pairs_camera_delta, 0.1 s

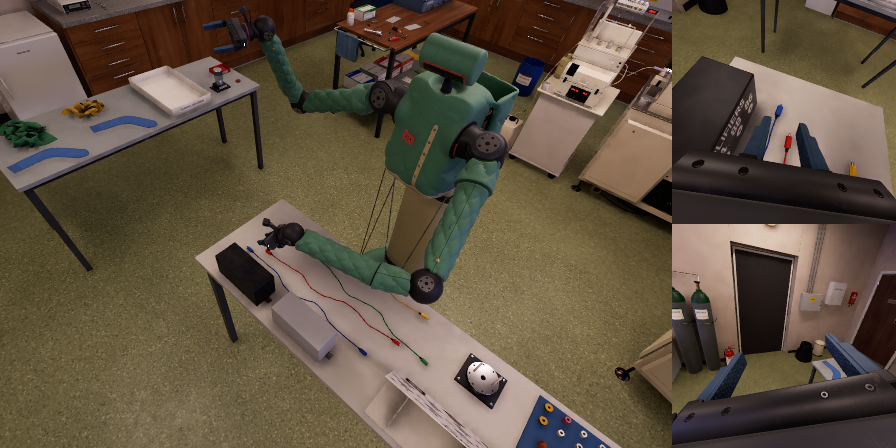R -466 -695 1360, -89 35 -30, -43 -86 26, 110. L -295 62 1487, -66 11 75, 56 -60 58, 36. Base. Camera 1326, 8 -65 -75

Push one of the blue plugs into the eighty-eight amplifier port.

R: position x=+0 y=+0 z=+0 rotation rx=+0.0 ry=-0.1 rz=+0.0 | L: position x=-20 y=+14 z=+34 rotation rx=+0.0 ry=-0.1 rz=-0.1 | base forward=+0 left=+0 turn_left=+0.0
